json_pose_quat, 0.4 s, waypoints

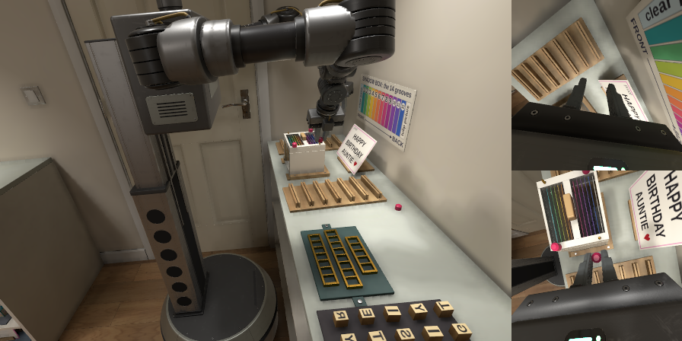R 478 31 175, 0 45 -89, 100 1 0, 17. L 621 272 196, 12 11 -99, 71 -71 1, 38. Base. Camera 235 -813 515, 0 88 -47, 100 -4 -8
{"right": {"position": [0.478, 0.031, 0.175], "rotation": [0.163, -0.685, -0.691, -0.164], "gripper": 0.017}, "left": {"position": [0.621, 0.272, 0.196], "rotation": [0.029, -0.921, -0.382, -0.076], "gripper": 0.038}, "base": [0.000, 0.000, 0.000]}

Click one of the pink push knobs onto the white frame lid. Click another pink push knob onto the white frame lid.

{"right": {"position": [0.487, 0.053, 0.163], "rotation": [0.163, -0.684, -0.691, -0.166], "gripper": 0.000}, "left": {"position": [0.621, 0.272, 0.197]}}
